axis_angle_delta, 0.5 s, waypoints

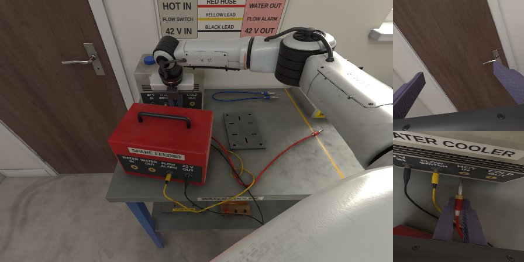R 643 -232 934, 28 -14 -95, -47 -88 0, 14. L 424 291 1395, 98 -13 -15, -17 -93 -31, 128. Base. Head -29 46. Camera 140 -39 1364, 61 -34 -72, -48 -87 0

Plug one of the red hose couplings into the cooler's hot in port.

right position: 0.0 0.0 0.0; rotation: 0.26 0.06 -0.96 0.1; gripper: 0.0
left position: 0.0 0.0 0.0
base: 0.0 0.0 0.0
